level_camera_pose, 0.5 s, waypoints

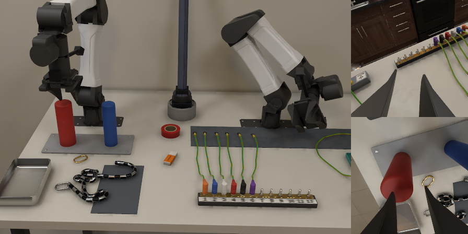R -308 546 1120, 0 100 -3, 100 0 -8, 43. L 356 578 1047, -31 25 -92, -82 43 39, 36. Camera 710, 0 48 88, 100 -1 0
R423637530500600497600500492043 L589644512469525408418543539036

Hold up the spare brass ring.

R424633524502598482599500512033 L569648508451538422458568560036
